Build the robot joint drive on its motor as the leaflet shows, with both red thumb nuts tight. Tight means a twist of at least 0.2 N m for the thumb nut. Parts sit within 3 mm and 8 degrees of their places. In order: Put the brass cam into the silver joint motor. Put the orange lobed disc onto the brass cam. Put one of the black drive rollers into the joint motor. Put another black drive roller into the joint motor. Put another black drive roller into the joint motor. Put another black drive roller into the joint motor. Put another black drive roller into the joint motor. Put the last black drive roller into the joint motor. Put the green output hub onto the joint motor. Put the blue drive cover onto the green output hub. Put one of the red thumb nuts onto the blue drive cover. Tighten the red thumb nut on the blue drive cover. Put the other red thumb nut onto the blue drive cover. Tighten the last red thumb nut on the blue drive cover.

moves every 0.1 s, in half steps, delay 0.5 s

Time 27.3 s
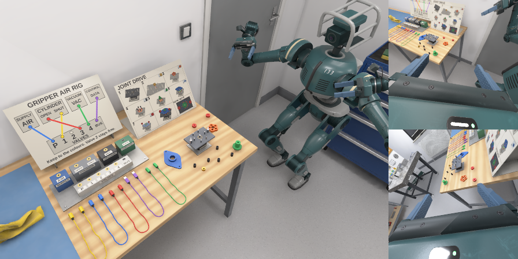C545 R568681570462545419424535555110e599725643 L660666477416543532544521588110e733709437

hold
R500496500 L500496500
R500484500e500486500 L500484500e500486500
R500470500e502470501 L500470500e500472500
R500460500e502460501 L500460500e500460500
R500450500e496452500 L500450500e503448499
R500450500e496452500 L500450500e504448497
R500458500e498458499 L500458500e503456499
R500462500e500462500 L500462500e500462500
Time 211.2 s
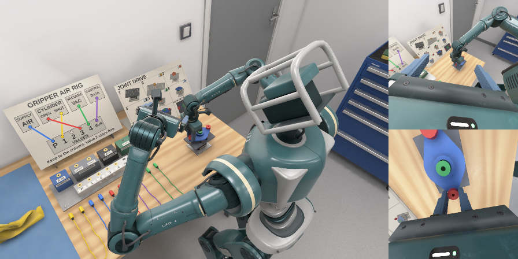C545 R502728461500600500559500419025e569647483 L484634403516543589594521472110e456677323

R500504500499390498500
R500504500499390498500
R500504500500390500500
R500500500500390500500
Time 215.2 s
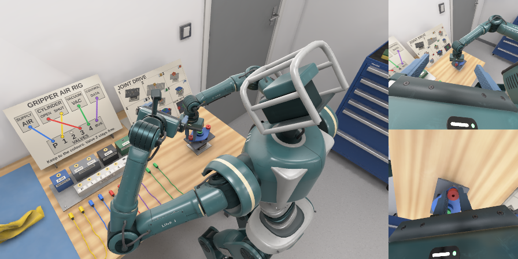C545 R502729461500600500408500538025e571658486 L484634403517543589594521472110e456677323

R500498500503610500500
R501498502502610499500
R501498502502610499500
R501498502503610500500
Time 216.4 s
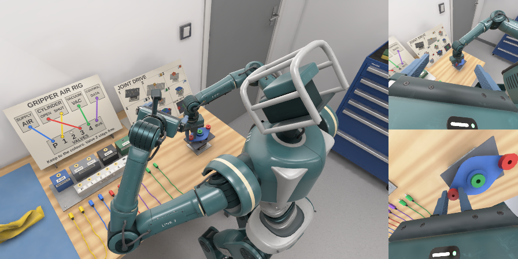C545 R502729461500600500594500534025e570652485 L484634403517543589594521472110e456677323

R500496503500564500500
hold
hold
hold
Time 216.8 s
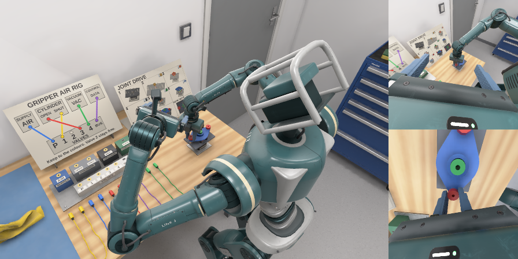C545 R502729461500600500588500453025e569649484 L484634403517543589594521472110e456677323

R500496503500456500510
R500498500500412500507
R500498500500398500500
R500500500500396500500
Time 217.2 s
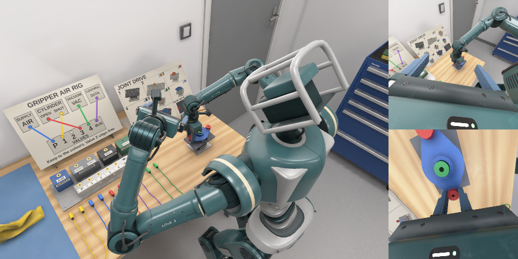C545 R502729461500600499556499417025e569648483 L484634403517543589594521472110e456677323

R502502499500398500500e503506503
R502502499500398500500
R500500500500398500500
R500500500500398500500
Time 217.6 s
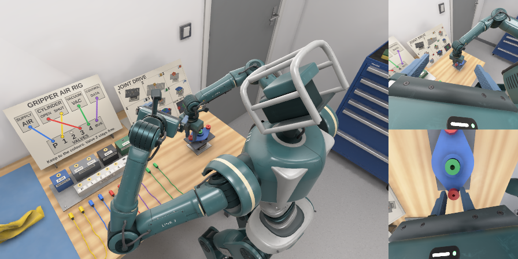C545 R502729461500600500579500439032e569649484 L484634403517543589594521472110e456677323

R500500500500398500500
R500500500500398500500
R500500500499396498500
R499500498499396498500
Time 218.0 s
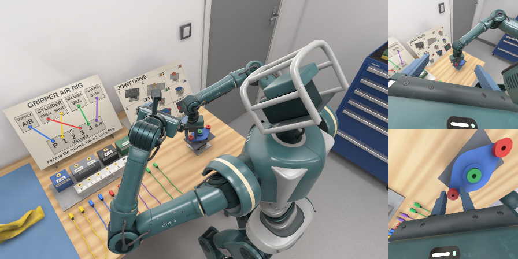C545 R502729461500600500599500512032e570651485 L484634403517543589594521472110e456677323

R499500498500398500500
R500500500500398500500
R500500500500398500500e500500500
R500500500500398500500
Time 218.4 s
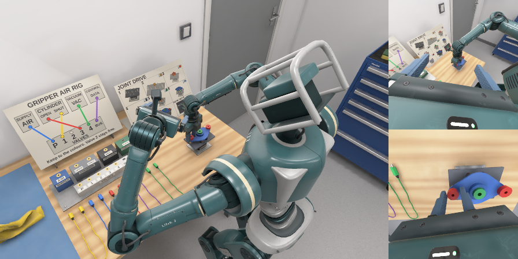C545 R502729461500600500554500584032e570653485 L484634403517543589594521472110e456677323

R500500500500398500500
R500500500499398498500
R502502499499398498500
R500502500500396500500
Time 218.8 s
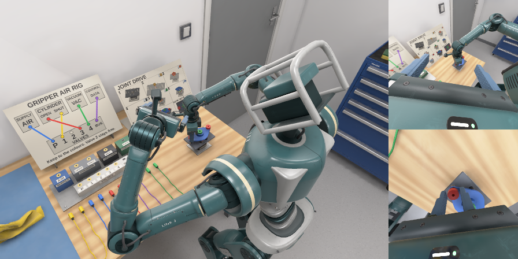C545 R502729461500600500479500598032e571656486 L484634403517543589594521472110e456677323

R500500500500396500500
R500498500499398498500
R500500500499398498500
R500500500500398500500
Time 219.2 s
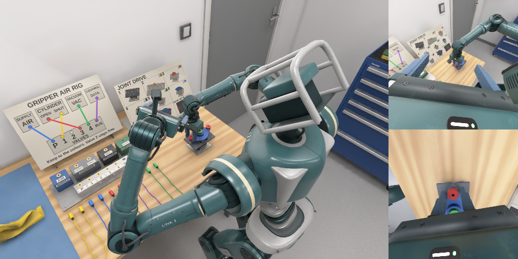C545 R502729461500600500416500555032e571657486 L484634403516543589594521472110e456677323

R500500500500398500500
R500500500499398498500
R500500500499398498500e499496498
R500500500500396500500
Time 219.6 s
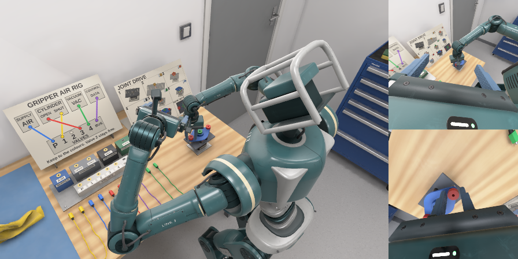C545 R502729461500600500402500480032e571658486 L484634403517543589594521472110e456677324

R500500500500396500500
R500500500499412498468
R498500501500488500500
R500500500500568500500
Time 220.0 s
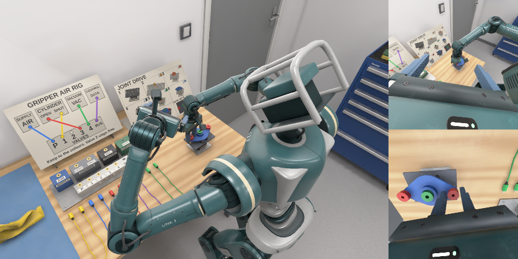C545 R502729461500600500444500417032e571660487 L484634403517543589594521472110e456677324

R500500500500604500500
R500500500501610502500
R500500500501610502500
R500500500500610500500
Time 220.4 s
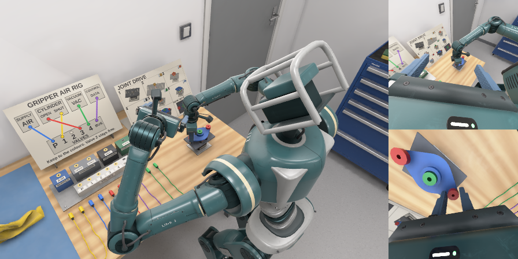C545 R502729461500600500506500400026e571660487 L484634403517543589594521472110e456677323

R500500500500610500500e499490498
R500500500500610500500
R500500500502610499500
R500500500503610500500
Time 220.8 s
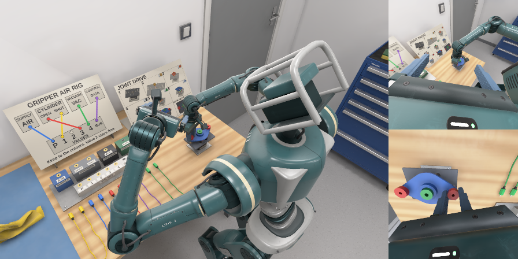C545 R502729461500600500444500417025e571660487 L484634403516543589594521472110e456677323

R500500500501610502500
R500500500500610500500
R500500500500610500500
R500500500501610502500e497486497
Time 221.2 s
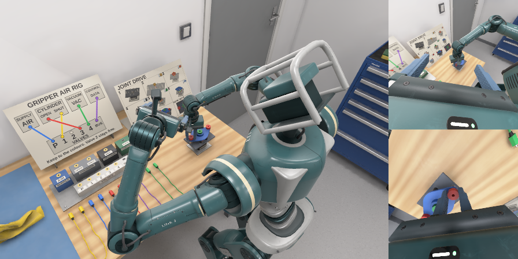C545 R502729461500600499400500496025e571658486 L484634403517543589594521472110e456677323

R500500500501610502500
R500500500502610499500
R500500500502610499500
R500498500503608500500
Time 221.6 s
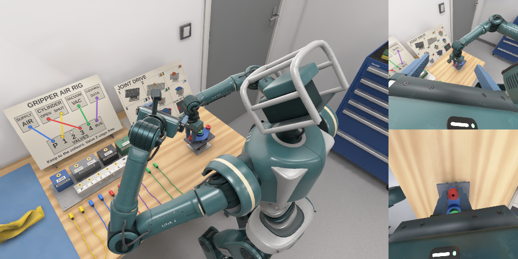C545 R502729461500600500430500572025e571657486 L484634403517543589594521472110e456677323

R500498500503610500500
R500498500503610500500
R501498502503610500500e495484494
R501498502503610500500
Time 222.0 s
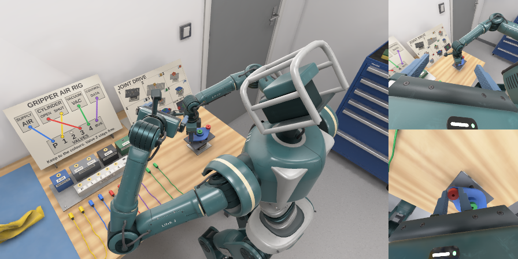C545 R502729461500600499496501600025e570655486 L484634403517543589594521472110e456677323

R501498502503610500500
R500498500500610500500
R500498500500610500500
R501498502500610500500
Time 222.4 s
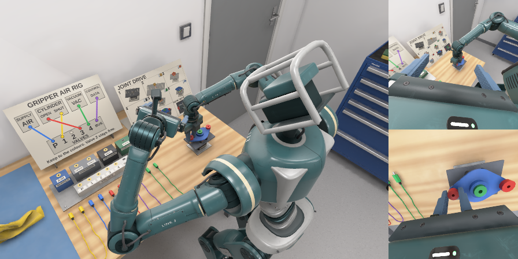C545 R502729461500600500578500562025e570654485 L484634403517543589594521472110e456677323

R501498502500610500500
R501498502502602499500e495480491
R500498503502564499500
hold
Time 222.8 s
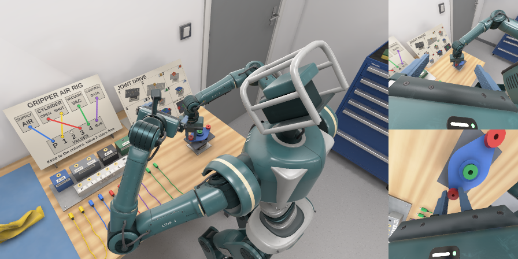C545 R502729461500600500600500494025e570651484 L484634403517543589594521472110e456677323

R500498503501504502500
hold
hold
R500498503500456500510
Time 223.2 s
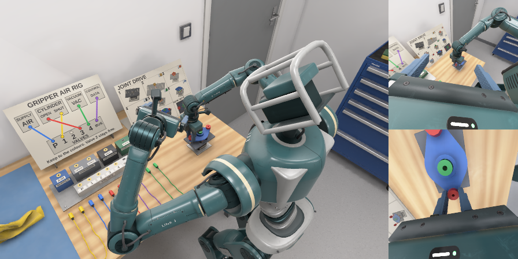C545 R502729461500600500564500424025e569648483 L484634403517543589594521472110e456677323

R501498502500412500507
R500498500500396500500
R499500498500396500500
R499502498500398500500
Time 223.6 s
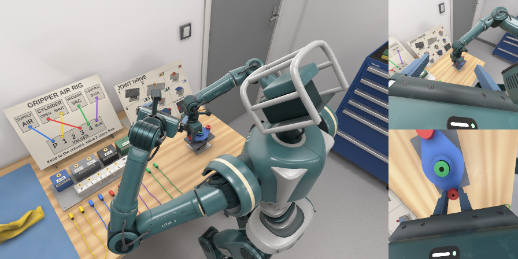C545 R502729461500600500556500417025e569647483 L484634403517543589594521472110e456677323

R502502499500398500500
R500500500500398500500
R500500500500398500500
R500500500500398500500
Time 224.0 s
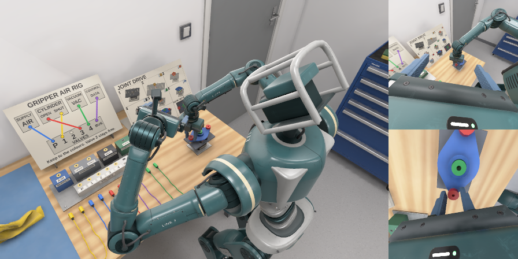C545 R502729461500600500594500465032e569649484 L484634403517543589594521472110e456677323

R500500500499398498500
R500500500499396498500
R500500500500398500500e501504502
R500500500500398500500
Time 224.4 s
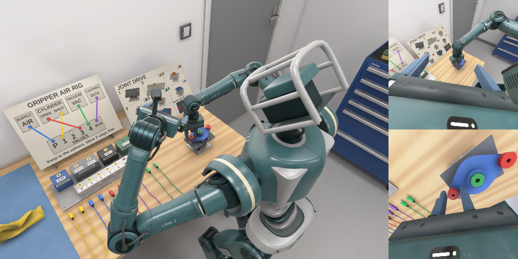C545 R502729461500600500595500532032e570652485 L484634403517543589594521472110e456677323

R500500500500398500500
R500502500500398500500
R500500500500396500500
R502500499499398498500
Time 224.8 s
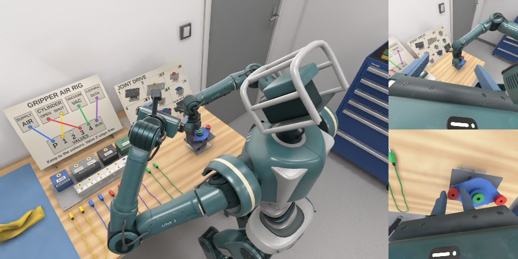C545 R502729461500600500545500590032e570655486 L484634403517543589594521472110e456677323

R502500499499398498500
R500500500500398500500
R500500500500398500500e500500500
R500500500499398498500
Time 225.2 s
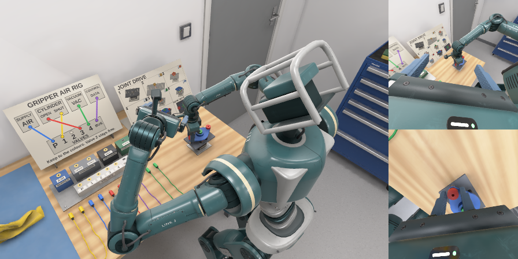C545 R502729461500600500460499592032e571656486 L484634403517543589594521472110e456677323

R497500500499398498500
R500500500500398500500
R500500500500396500500
R500500500499398498500
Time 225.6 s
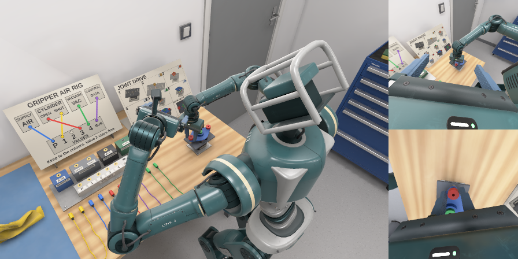C545 R502729461500600500411500546032e571658486 L484634403517543589594521472110e456677323

R500500500499398498500
R500500500500398500500
R500500500500398500500
R500500500499396498500e499496498
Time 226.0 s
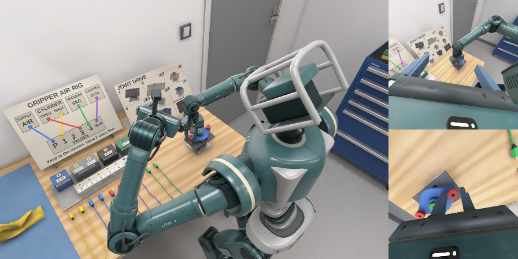C545 R502729461500600500405500470032e571659486 L484634403517543589594521472110e456677323

R500500500499412498468
R500500500500488500500
R500500500501568502500
R500500500501604502500
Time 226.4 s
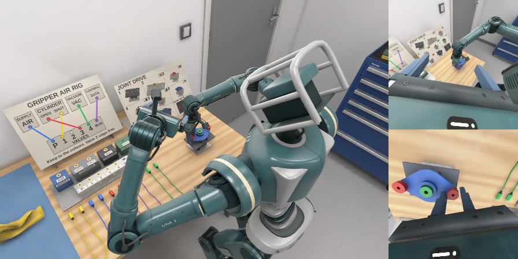C545 R502729461500600500453500412032e571660487 L484634403517543589594521472110e456677323

R500500500500610500500
R500500500500610500500
R500500500500610500500
R500500500500610500500
